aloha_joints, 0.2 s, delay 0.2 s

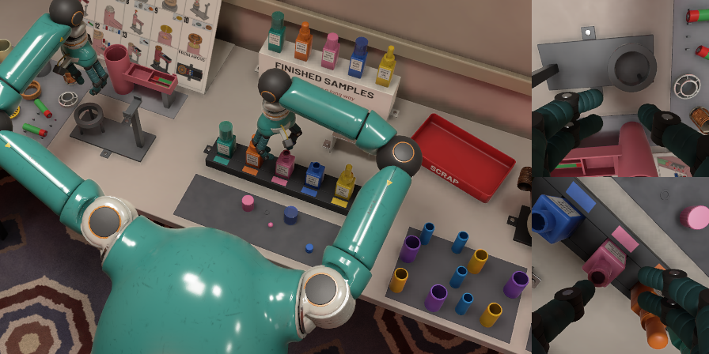R joints 135 44 -70 98 104 -101 -48, 470 -5 135, 4 -4 -100, -69 72 -6, 35, tips 0 -30 149, 12 22 146, -12 22 146. L joints 150 108 -96 93 -74 108 97, 456 482 183, 0 0 -100, 17 99 0, 28, tips 0 23 146, 12 -22 147, -12 -22 146. Torso joints 284. Base. Camera -477 -301 1520, 52 18 -84, 35 -94 2
[2.616, 1.892, -1.676, 1.624, -1.300, 1.879, 1.685, 0.22, 0.000, 0.023, 0.146, 0.012, -0.022, 0.147, -0.012, -0.022, 0.146, 2.353, 0.774, -1.230, 1.714, 1.821, -1.759, -0.839, 0.28, 0.000, -0.030, 0.149, 0.012, 0.022, 0.146, -0.012, 0.022, 0.146, 0.284, 0.000, 0.000, 0.000]

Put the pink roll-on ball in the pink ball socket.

[2.615, 1.892, -1.677, 1.626, -1.300, 1.878, 1.686, 0.22, 0.000, 0.023, 0.146, 0.012, -0.022, 0.147, -0.012, -0.022, 0.146, 2.259, 0.842, -1.178, 1.998, 1.818, -1.699, -0.929, 0.17, 0.000, -0.019, 0.145, 0.012, 0.021, 0.146, -0.012, 0.021, 0.146, 0.284, 0.000, 0.000, 0.000]
